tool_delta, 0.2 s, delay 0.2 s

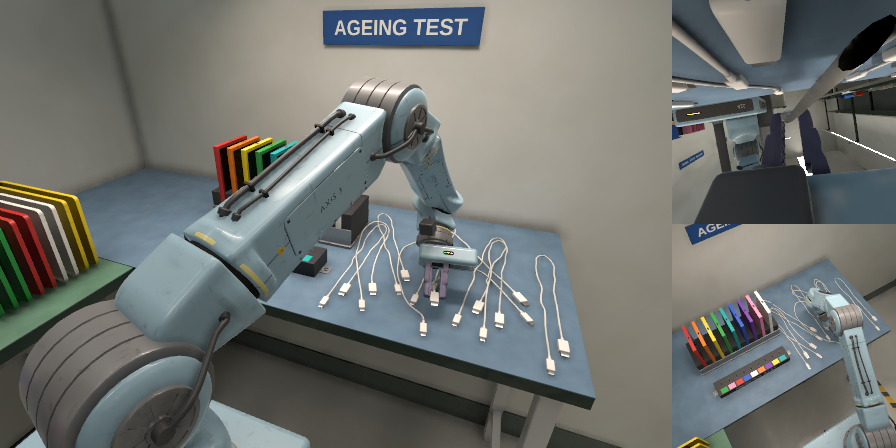R 173 424 567, -18 59 -79, 98 1 -22, 14. Camera 1271, 0 45 89, 100 0 0

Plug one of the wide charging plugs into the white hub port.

R471440461494529465486
